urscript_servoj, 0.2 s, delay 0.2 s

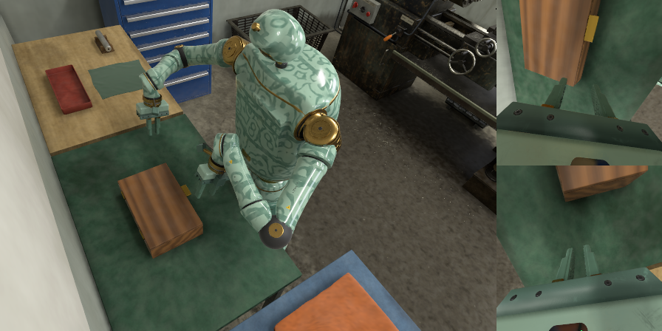R joints 41 59 -37 124 104 -111 -5, 421 -267 141, 16 18 -97, 99 -2 16, 18. L joints 68 32 -73 134 104 -138 52, 383 106 166, 34 0 -94, -94 0 -34, 46. Torso joints 334. Base. Camera 672 665 1077, -40 -50 -77, -84 53 10
servoj([0.7149, 1.0245, -0.6436, 2.1559, 1.8204, -1.9309, -0.0842]) # right
rq_move(213) # right
servoj([1.1872, 0.5632, -1.2734, 2.3446, 1.8213, -2.4127, 0.9082]) # left
rq_move(148) # left
set_torso([0.334])
set_base([0.000, 0.000, 0.0000])

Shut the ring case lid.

halt
